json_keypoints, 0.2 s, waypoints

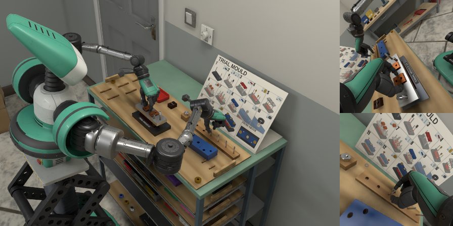R 616 -263 67, 2 0 -100, 100 8 2, 9, tips 15 30 124, 16 63 125, 6 44 75, -10 40 66, -21 39 60. L 468 25 91, -2 2 -100, 1 100 2, 18, tips 15 -23 125, 15 -68 125, 6 -45 63, -10 -43 56, -22 -42 51. Base. Camera -306 -1141 1121, 49 63 -61, 79 -61 0
{"right": {"points": [614.1, -263.0, 187.3, 601.7, -264.0, 67.1, 630.4, -261.6, 67.6], "thumb": [15.0, 29.8, 124.1], "index": [15.6, 63.5, 125.1], "middle": [6.3, 43.9, 74.8], "ring": [-10.0, 40.2, 66.3], "little": [-20.9, 39.3, 59.8]}, "left": {"points": [470.9, 22.3, 210.6, 468.3, 43.7, 91.0, 467.9, 5.9, 90.2], "thumb": [15.4, -23.4, 124.5], "index": [15.0, -67.9, 125.2], "middle": [6.4, -44.6, 62.9], "ring": [-10.0, -43.2, 56.0], "little": [-22.0, -42.3, 50.7]}, "base": [0.0, 0.0, 0.000]}

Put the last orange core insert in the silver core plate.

{"right": {"points": [614.4, -263.2, 187.4, 601.2, -263.9, 67.2, 631.1, -261.4, 67.7], "thumb": [15.0, 29.8, 125.0], "index": [15.5, 63.8, 125.1], "middle": [6.2, 43.8, 74.8], "ring": [-10.0, 40.2, 66.4], "little": [-20.7, 39.4, 59.0]}, "left": {"points": [469.6, 21.9, 226.1, 467.5, 45.1, 106.6, 466.7, 4.3, 105.7], "thumb": [15.5, -22.6, 124.5], "index": [15.1, -70.1, 125.2], "middle": [6.4, -44.1, 63.8], "ring": [-10.0, -42.8, 57.0], "little": [-21.1, -41.1, 52.0]}, "base": [-0.1, -0.2, 0.000]}
